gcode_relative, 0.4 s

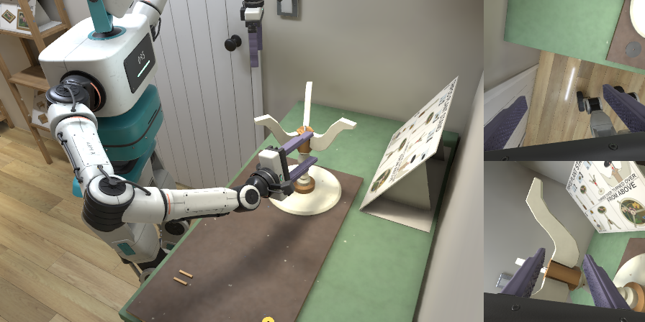R 615 -124 1017, 58 82 -3, 18 -17 -97, 64. L 432 297 1098, 0 0 -100, 0 -100 0, 128. Base. Camera 598 -972 1652, -15 77 -62, 99 14 -8

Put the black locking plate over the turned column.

T1 G91 G1 X-48.9 Y-15.8 Z43.4 A-6.3 B9.4 C-7.6 S84.4
